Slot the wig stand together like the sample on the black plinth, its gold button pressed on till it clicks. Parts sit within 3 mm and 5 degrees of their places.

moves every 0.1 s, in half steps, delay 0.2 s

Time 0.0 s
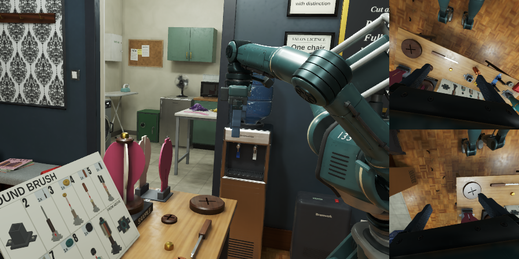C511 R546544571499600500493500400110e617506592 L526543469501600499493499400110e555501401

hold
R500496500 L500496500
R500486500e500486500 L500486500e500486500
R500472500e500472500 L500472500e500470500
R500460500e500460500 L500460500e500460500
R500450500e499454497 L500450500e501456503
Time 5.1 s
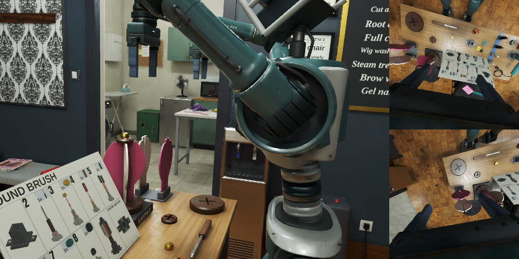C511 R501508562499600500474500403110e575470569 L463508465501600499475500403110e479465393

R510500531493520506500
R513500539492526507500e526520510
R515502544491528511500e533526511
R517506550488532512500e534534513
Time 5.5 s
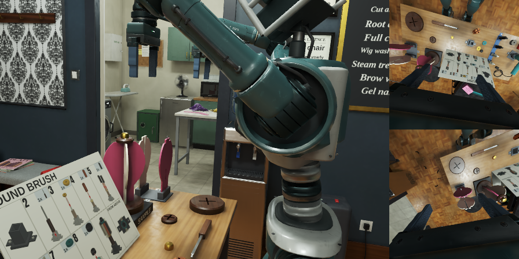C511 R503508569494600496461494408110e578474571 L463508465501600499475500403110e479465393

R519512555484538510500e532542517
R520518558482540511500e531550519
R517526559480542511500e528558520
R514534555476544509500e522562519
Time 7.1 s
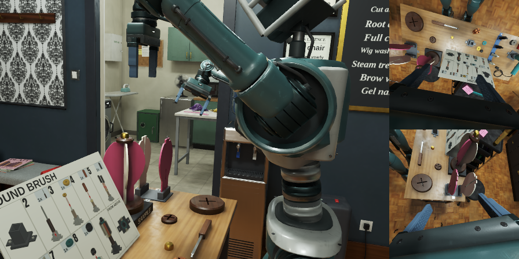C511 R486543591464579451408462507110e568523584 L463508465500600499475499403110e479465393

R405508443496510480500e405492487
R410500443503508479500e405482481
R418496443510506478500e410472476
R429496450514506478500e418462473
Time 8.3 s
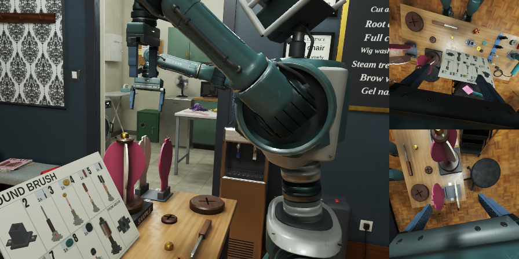C511 R447541569496598483402500521110e522504568 L463508465500600499475499403110e479465393

R490478508520506496500e485472480
R492480507517506497500e486476483
R495484506512504497500e493482486
R497490505510502498500
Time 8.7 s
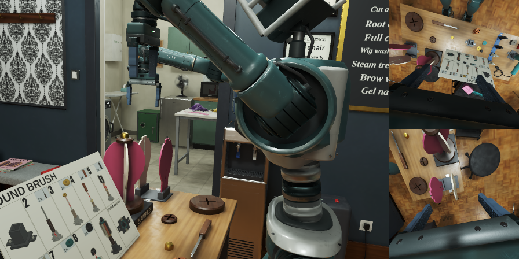C511 R445537570499600497403500525110e518498564 L463508465500600499475499403110e479465393

R498494504
hold
hold
R500504500500500500460
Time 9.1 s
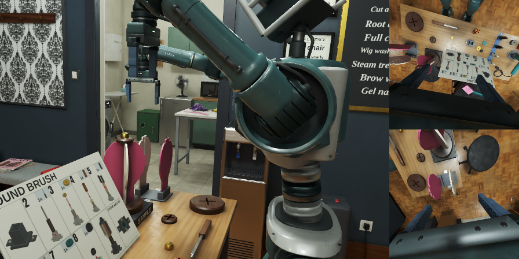C511 R444536571500600500403500526110e517497562 L463508465500600499475499403110e479465393

R504526502500500500460
R507556503500500500460
R507584503500500500460
R505600504500502500460
R504610502500502500460
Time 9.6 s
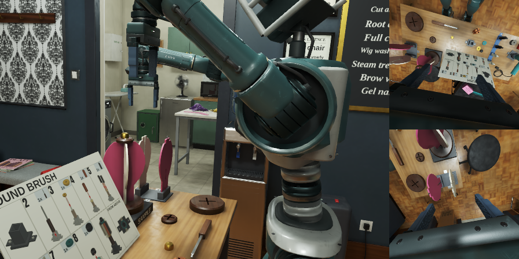C511 R445543571500600500403500526087e519501565 L463508465500600499475500403110e479465393

R502610501500500500467
R502604501
R502596501
R500578500
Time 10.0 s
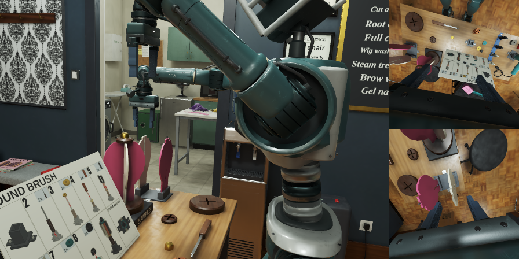C511 R446566572500600500404500526051e521511568 L463508465500600499475500403110e479465393

R500554500
R498528499
R500508500
hold
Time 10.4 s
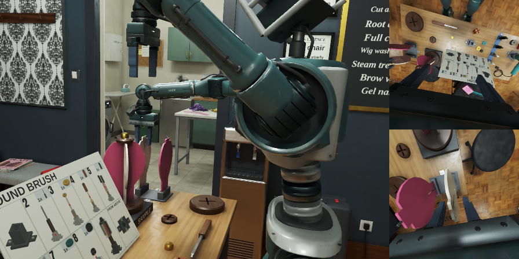C511 R446581572500600500404500526040e520517568 L463508465500600499475499403110e479465393

R500498500500500500460
hold
hold
hold
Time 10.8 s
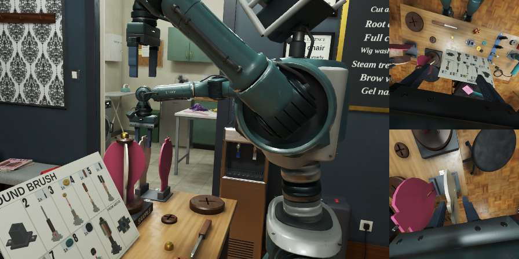C511 R446581572500600500404500526026e520517568 L463508465500600499475499403110e479465393

hold
hold
hold
hold
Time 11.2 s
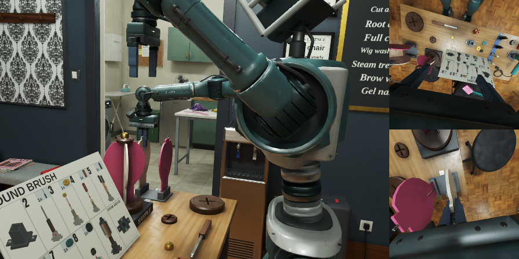C511 R446581572500600500404500526006e520517568 L463508465500600499475499403110e479465393

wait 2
R502472501
R500440500498502499500
R500410500500508500500
R501396498501514498500e500450496
